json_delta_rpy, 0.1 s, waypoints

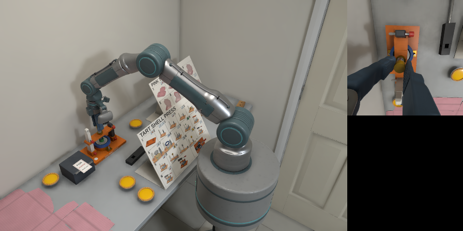R 701 -81 152, 0 0 -100, -82 58 0, 24. Base. Camera -8 939 1119, 24 -76 -60, -96 -30 0

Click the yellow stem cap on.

{"arm": {"position": {"x": -0.5, "y": 0.0, "z": 6.8}, "rotation": {"roll": 0.0, "pitch": -0.3, "yaw": 0.3}, "grip": 0.00}, "base": {"forward": 0.0, "left": -0.3, "turn_left": 0.0}}
